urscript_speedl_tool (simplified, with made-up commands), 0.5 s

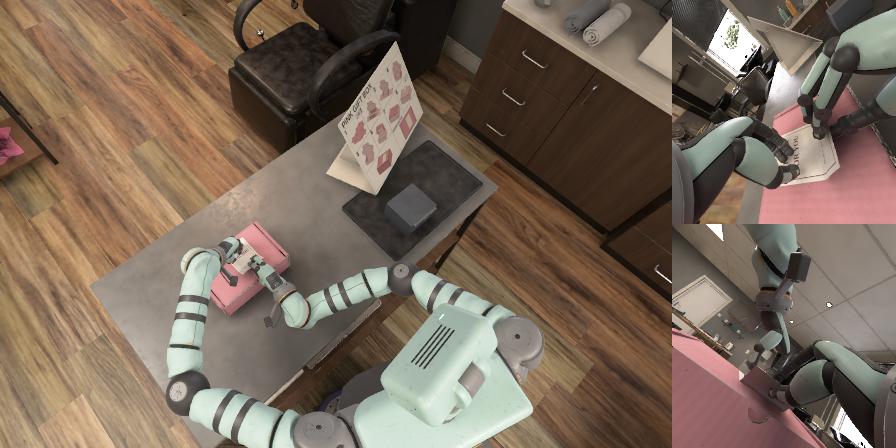R -185 1145 463, -59 54 59, -30 -83 47, 1, tips 13 31 105, 18 44 105, 5 46 105. L -238 1157 495, 2 100 7, -31 7 -95, 12, tips 12 -28 104, 18 -53 105, 4 -52 105. Base. Camera 1252, 4 89 46, 100 -4 0

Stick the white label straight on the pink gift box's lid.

right: speedl(in_tool([-0.001, 0.006, 0.003, 0.27, -0.03, 0.00]), a=5)
right: rq_move(186)
right: set_thumb([0.000, -0.027, -0.001])
right: set_index([0.000, 0.018, 0.000])
right: set_middle([-0.002, 0.013, 0.000])
left: speedl(in_tool([0.000, -0.001, 0.001, 0.00, 0.00, 0.00]), a=5)
left: rq_move(205)
left: set_thumb([0.003, 0.005, 0.002])
left: set_index([0.000, 0.000, 0.000])
left: set_middle([0.000, 0.000, 0.000])
set_base([0.000, 0.000, 0.000])
